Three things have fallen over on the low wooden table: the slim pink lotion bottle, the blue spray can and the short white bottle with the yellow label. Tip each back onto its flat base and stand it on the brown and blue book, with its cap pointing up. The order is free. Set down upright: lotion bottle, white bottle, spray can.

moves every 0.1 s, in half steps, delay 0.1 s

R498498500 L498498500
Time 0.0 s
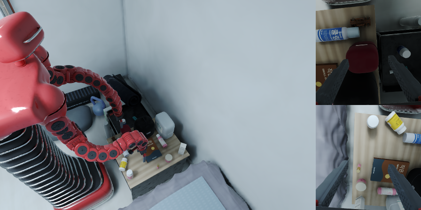C550 R491837408500600500449500586080e450763380 L439861494500600500449500586080e418747498

L511494507501498496500
R498496500500498500500 L530488513500492490500
R498496500498496500500 L565476528499484479500
R498498500496494499500 L600462547497476468500
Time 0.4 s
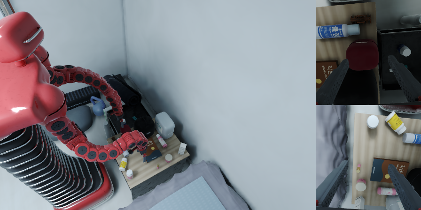C550 R491837408500600500449500586080e450763380 L442860495503600500447501585080e418746498

R496498501496492501500 L626448564499470461500
R491498502494488501500 L636436575499468454500
R487496503493484502500 L634428582501468455500e488490532
R484496504491482502500 L631418588501470453500
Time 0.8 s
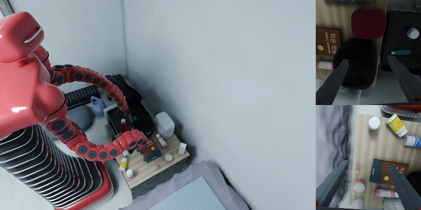C550 R490837408500600497444502583080e450762381 L461852506523597501436514575080e418744503

R479496509491478502500 L624410592503470453500
R474496512489476503500 L617404595503472453500
R470496513489474503500 L612398597503472453500
R465496516486474505500 L603394599505474454500
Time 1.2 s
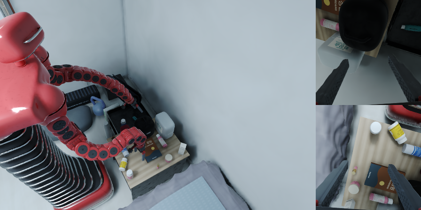C550 R487836409499600492434506575080e449763383 L482838521546588509430530564080e416742508

R459494515486474505500e498490524 L595388601505474454500
R457494516486474507500e500484525 L586382601507474454500
R457496516488476507500e503482523 L578378603507474456500
R456496518490478508500e503484523 L571372604509476457500
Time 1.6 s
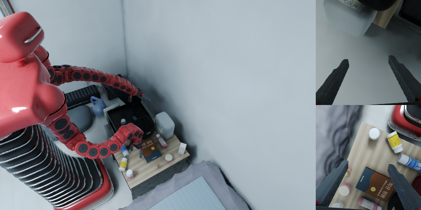C550 R480836412498599484424509564080e448762387 L498820537564575519430546555080e415740512

R456496520490478508500e502484525 L562370602509476457500
R458492521490478506500e502484527 L556366600509478457500
R457492523490480506500e501484529 L548360600509478455500
R458492521490480506500e499488531 L539356600509478457500
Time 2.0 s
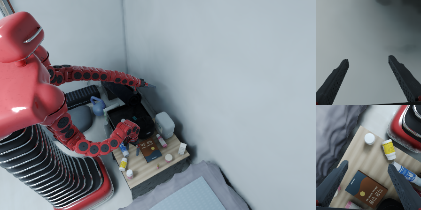C550 R473835415497597478416509553080e448759390 L508799554576557531436559549080e415737515

R458494521490480508500 L531352600510476457500
R458494519490480508500 L524350596510478457500
R456496520492480508500 L515350592510478457500
R456496518490480508500e493496535 L506348592510478457500
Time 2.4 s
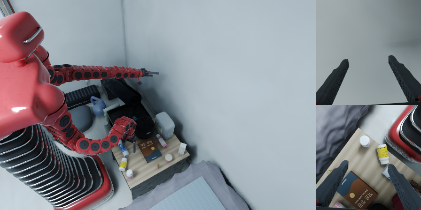C550 R467835419496596472410509543080e448758395 L514775571582536543445571544080e415734518

R459494517489478510500e495494538 L499346588512478460500
R461494517489478510500e494494540 L491342586512478460500
R463494516489480510500 L481342584512478460500
R465496516491480510500 L474342580512478458500
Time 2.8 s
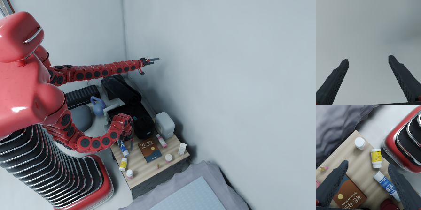C550 R460834422495594466405506531080e446757400 L514751586582515555457579543080e416733521

R470494513492482508500 L466342578512478458500
R475494510492484508500 L459342574512478458500
R480494507492486506500 L452342571514478458500
R484496506494488507500 L445344565514478458500
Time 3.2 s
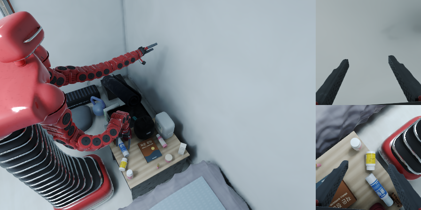C550 R455834424494592461402503521080e445758405 L509725599576493564471585544080e418731523

R486496505497490505500 L438348559514480460500
R488498505497492503500 L435356554511480462500
L444384542510484469500
R493498502 L457416531508486477500
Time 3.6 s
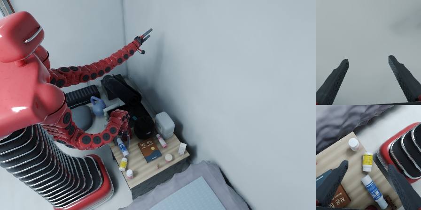C550 R453834425494591458401500515080e443758409 L498699610564471571486587548080e419725526

L473450518504490484500
L486474507
L494486499501498496500
hold
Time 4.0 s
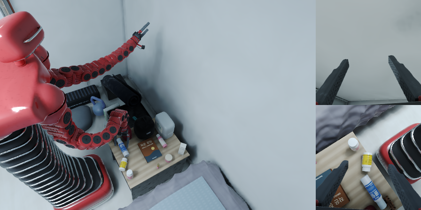C550 R453834426494591458401500515080e443758409 L495693613559466573490587549080e420723526

hold
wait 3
R499496498 L497494497
R499496496 L495492495
hold
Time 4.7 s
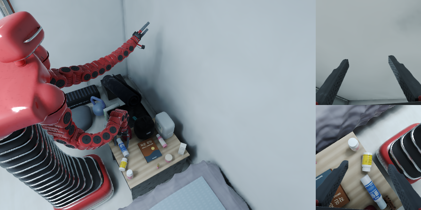C550 R453833426494591458401500515080e443758409 L495693613559465573490586549080e420723526

hold
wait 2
L499500498
R498504500e503502505 L499504498e501504502
R498516500e503512505 L499514498e501514502
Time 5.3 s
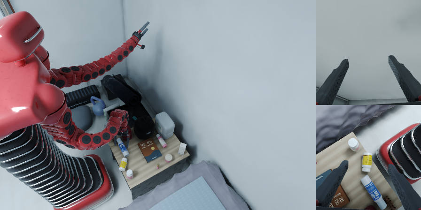C550 R453833425494591458401500515080e444757409 L495692612559465573490586549080e420723526

R498528500e503526505 L499526498e501526502
R499540498e501542502 L499538498e502538500
R499552498e500554502 L497550497e502550500
R499564498e499562504 L497560495e502558500
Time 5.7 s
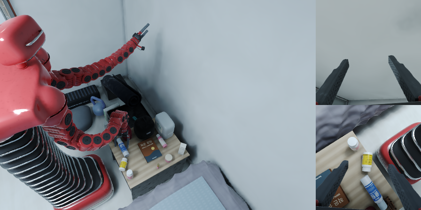C550 R453837426494591458401500515080e444761409 L495696612559465573490586549080e420727526

R499570498e497566505 L499568498e500560502
R499564498e499564504 L499564498e501558502
R499560498e499562504 L499560498e501556502
R498556500e500560502 L497554495e502554500
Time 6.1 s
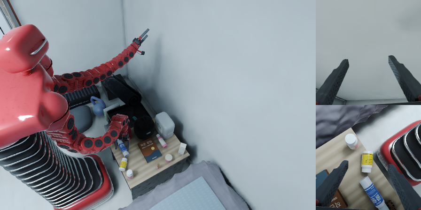C550 R453849425494591458401500515080e444771409 L495708613559465573490586549080e420737526

R499554498e500556502 L497552495e502552500
R499550498e501554502 L497548497e502548500
R500552498e501552502 L499550498e501548502
R500550500e501554504 L499548498e501548502
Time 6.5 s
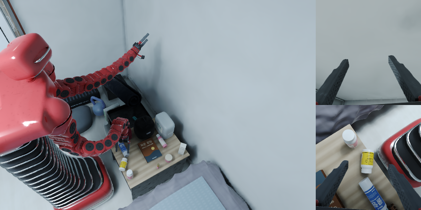C550 R453858425494591458401500515080e443780409 L495717612559465573490586549080e420747526

R498552500e501554504 L499552498e501550502
R498550500e501554502 L499548498e502550500
R499556498e500558502 L499554498e502554500
R500556498e501560502 L499552496e502554500
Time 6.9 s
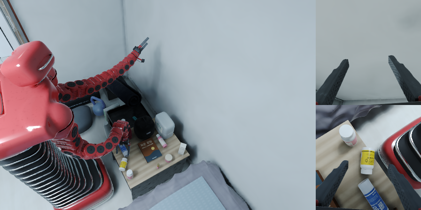C550 R453868425494591458401500515080e444792409 L495727612559465573490586549080e420758526

R499558498e499560504 L499556498e502556500
R498556500e500560502 L499554498e501554502
R498556500e500558502 L499554498e501554502
R500554500e500558502 L497554497e502554500
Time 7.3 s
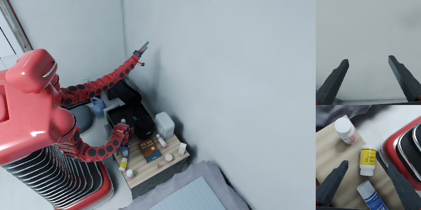C550 R453876425494591458401500515080e444799409 L495735612559465573490586549080e420765526

R500552498e501556502 L499550498e502552500
R500552498e501556502 L499550496e502552500
R499546498e502552500 L499544498e504548501
R498538500e504546501 L499536498e504544501
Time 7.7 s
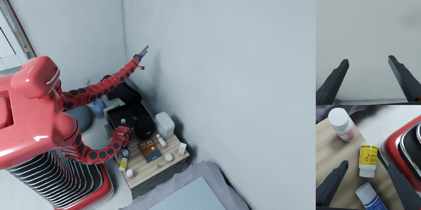C550 R453885425494591458401500515080e444808409 L495744612559465573490586549080e420774526

R498526500e502534500 L499524498
hold
hold
L497500497
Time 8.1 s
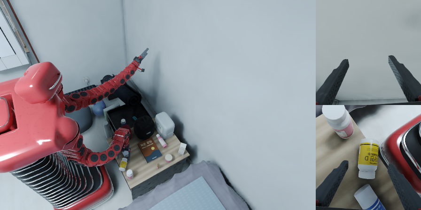C550 R453891425494591458401500515080e444814409 L495750612559465573490586549080e420780526

hold
hold
hold
hold
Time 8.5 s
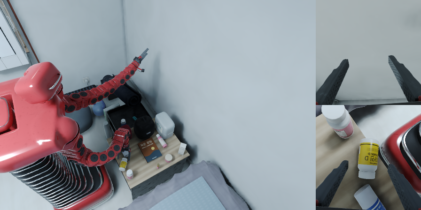C550 R452891425494591458401500515080e444814409 L495750612559465573490586549080e420781526

R500524492
R498550485500498502500
R496578474
R495586470
R497576470502500499500
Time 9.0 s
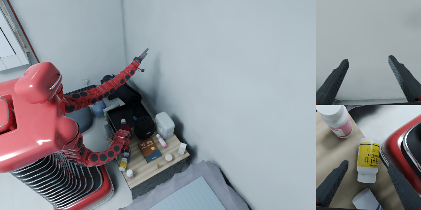C550 R452898424493590458401499514080e442818409 L495750612559465573490586549080e420781526

R496554476
R499530487
hold
hold
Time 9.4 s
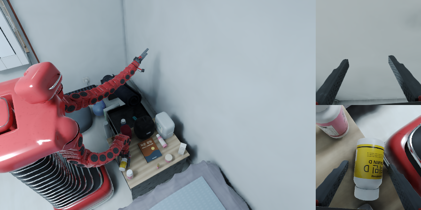C550 R452908420493590458401499515080e440824407 L495750612559465573490586549080e420781526

R500500500500500500460
R500500500500500500460
R500498500500500500460
R498498500500500498460
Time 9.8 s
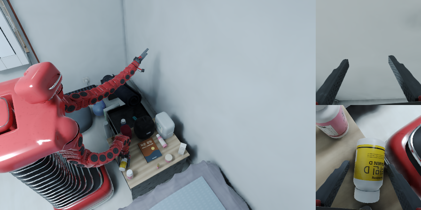C550 R452909419493590458401499515069e440824408 L495750612559465573490586549080e420781526

R498498500500500498460
R498498500500500500490
R500498500500500500490
R500498500500500500490
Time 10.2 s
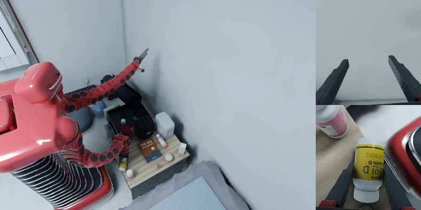C550 R452909419494591458401500514050e440824407 L495750612559465573490586549080e420781526

hold
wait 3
R500480500
R502458500
R512422503503502497500
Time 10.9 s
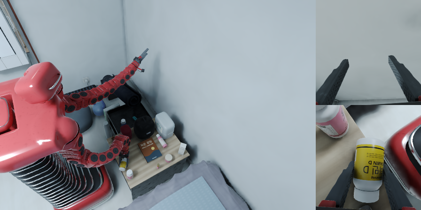C550 R452908420494591458401500514050e440823407 L495750612559465573490586549080e420781526

R527396507504506491500e534440479
R553404517509516471500e528440478
R576428525516526452500e512462476
R599458534526536436500e496488472
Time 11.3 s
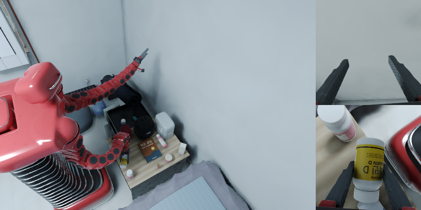C550 R456895421499592461402506517050e444816403 L495750612559465573490586549080e420781526

R614474540535540426500e484510471
R626482547543542424500e484516473
R634484549549542426500e481528475
R641482555556538429500e481536477
